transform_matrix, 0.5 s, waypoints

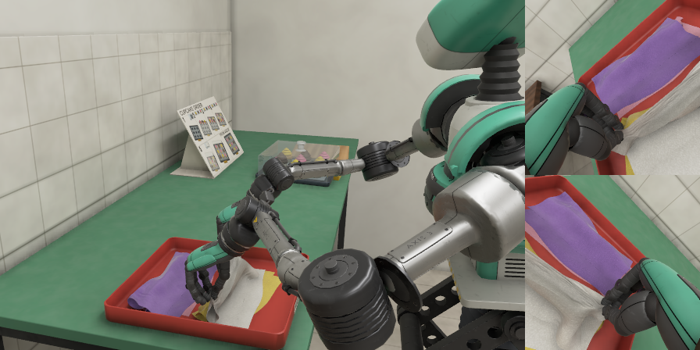R 543 -123 62, 1 1 -100, 99 15 1, 0, tips 15 36 122, 21 46 124, 5 45 124, -12 47 122, -27 49 109. L 533 76 63, 1 -2 -100, -100 8 -1, 0, tips 15 -36 123, 21 -47 125, 4 -45 124, -12 -47 122, -28 -49 109. Base. Camera 245 872 585, 21 -93 -30, -97 -23 2
right matrix: -0.150 0.989 0.013 0.543 0.989 0.150 0.014 -0.123 0.012 0.015 -1.000 0.062; gripper: 0.000; thumb: 0.015 0.036 0.122; index: 0.021 0.046 0.124; middle: 0.005 0.045 0.124; ring: -0.012 0.047 0.122; little: -0.027 0.049 0.109
left matrix: -0.083 -0.996 0.013 0.533 -0.996 0.083 -0.015 0.076 0.014 -0.015 -1.000 0.063; gripper: 0.000; thumb: 0.015 -0.036 0.123; index: 0.021 -0.047 0.125; middle: 0.004 -0.045 0.124; ring: -0.012 -0.047 0.122; little: -0.028 -0.049 0.109
base: 0.000 0.000 0.000

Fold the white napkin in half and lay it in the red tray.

right matrix: -0.150 0.986 0.070 0.549 0.989 0.150 0.018 -0.123 0.008 0.072 -0.997 0.057; thumb: 0.020 0.067 0.106; index: 0.018 0.027 0.114; middle: 0.005 0.037 0.119
left matrix: -0.084 -0.994 0.069 0.540 -0.996 0.083 -0.012 0.075 0.006 -0.070 -0.998 0.057; thumb: 0.020 -0.069 0.106; index: 0.018 -0.027 0.114; middle: 0.005 -0.036 0.119
